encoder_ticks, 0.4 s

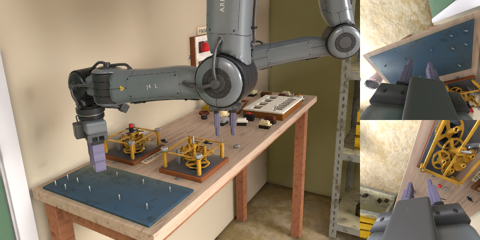R joints -19 11 -24 109 -44 -86 -53, 240 -105 82, 0 0 -100, 84 55 0, 36. L joints -4 0 6 94 -9 -90 63, 408 271 89, 0 0 -100, 87 -50 0, 37. Torso joints 652. Base. Camera -260 836 455, 55 -78 -30, -82 -56 -6
1836,2176,1780,3286,1543,1067,1445,36,2004,2042,2113,3122,1950,1019,2765,37,652,0,0,2048

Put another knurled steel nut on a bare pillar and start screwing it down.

1854,2286,1826,3232,1432,1206,1214,36,2004,2043,2113,3121,1950,1019,2765,37,652,0,0,2048
